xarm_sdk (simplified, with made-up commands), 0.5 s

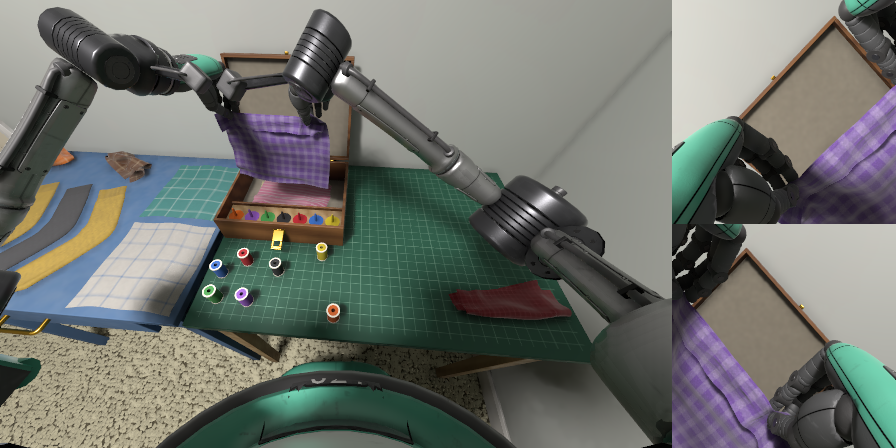R 561 62 325, 39 0 -92, 89 25 37, 0, tips 15 39 125, 21 52 126, 4 50 125, -12 47 122, -28 49 109. L 574 220 328, 38 -3 -92, -88 29 -37, 0, tips 16 -43 123, 21 -57 125, 5 -55 124, -13 -51 122, -28 -53 109. Base. Head 0 48. Camera 108 0 549, 61 0 -79, 0 -100 0
right.set_servo_cartesian([561.4, 61.9, 325.1, 158.0, 5.4, 103.5])
right.set_gripper_position(0)
right.move_thumb(15.3, 38.8, 124.6)
right.move_index(20.8, 52.1, 126.2)
right.move_middle(4.0, 50.3, 125.1)
right.move_ring(-12.4, 46.6, 121.6)
right.move_little(-27.7, 48.8, 108.9)
left.set_servo_cartesian([574.2, 220.1, 328.1, -158.2, 5.0, -106.2])
left.set_gripper_position(0)
left.move_thumb(16.2, -42.7, 123.0)
left.move_index(21.3, -56.8, 125.0)
left.move_middle(4.5, -55.2, 124.3)
left.move_ring(-12.5, -51.1, 121.8)
left.move_little(-27.7, -53.4, 109.3)
base.move(0.0, 0.0, 0.0)
head.move(0.0, 48.1)

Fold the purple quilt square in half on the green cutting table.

right.set_servo_cartesian([581.1, 60.4, 319.1, 158.0, 5.4, 103.5])
right.move_thumb(16.2, 48.7, 121.6)
right.move_index(20.3, 45.2, 123.4)
right.move_middle(4.3, 48.9, 124.5)
right.move_ring(-12.4, 46.5, 121.6)
right.move_little(-27.6, 48.7, 108.9)
left.set_servo_cartesian([592.7, 217.9, 322.2, -158.2, 5.0, -106.2])
left.move_thumb(16.1, -46.4, 121.8)
left.move_index(20.5, -54.0, 123.6)
left.move_middle(4.5, -54.7, 124.3)
left.move_ring(-12.5, -51.0, 121.8)
base.move(-0.1, 0.3, 0.0)
